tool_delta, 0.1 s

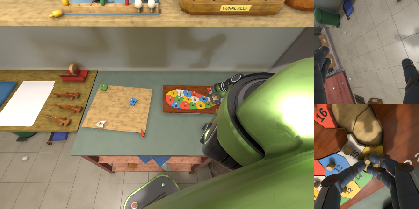R 383 778 554, 1 100 -1, 79 -1 -61, 2, tips 0 -10 145, 12 13 147, -12 6 145. L -530 817 -216, -43 80 43, 68 60 -42, 126, tips 0 75 145, 12 -74 147, -12 -74 147. Base. Head -32 56. Camera 819, 0 83 56, 100 0 0

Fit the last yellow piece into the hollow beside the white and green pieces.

R500500501500500500502t500498500i500502500m500502500 L500500500 B500500500
